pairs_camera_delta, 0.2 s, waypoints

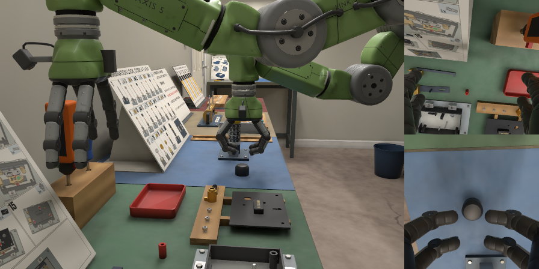R 105 48 893, 1 97 24, -99 -1 12, 30, tips 19 -23 131, 18 23 130, -18 23 131, -18 -23 130. L -169 13 513, 1 97 23, 4 -23 97, 126, tips 18 74 147, 18 -74 147, -18 -74 147, -18 74 147. Base. Camera 306, -1 -97 -23

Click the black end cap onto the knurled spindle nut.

R: position x=+0 y=+12 z=-4 rotation rx=-0.5 ry=-5.0 rz=-0.9 thumb thumb_x=+0 thumb_y=+0 thumb_z=-1 index index_x=+0 index_y=+0 index_z=+0 middle middle_x=+0 middle_y=+0 middle_z=+0 ring ring_x=+0 ring_y=+0 ring_z=+0 | base forward=+0 left=+0 turn_left=+0.0
